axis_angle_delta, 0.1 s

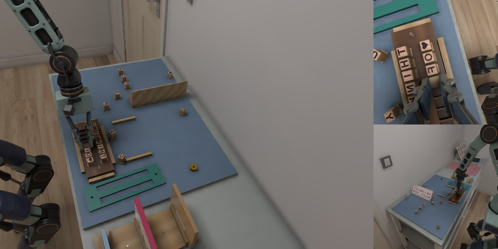R 359 -148 64, 0 -26 -96, -100 0 0, 17. Base. Camera 351 -778 781, 37 59 -72, 90 -42 11

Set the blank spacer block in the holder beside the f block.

position: 0.0 0.0 -0.5; rotation: 0.51 -0.59 0.63 0.1; gripper: 1.1
base: 0.0 0.0 0.0
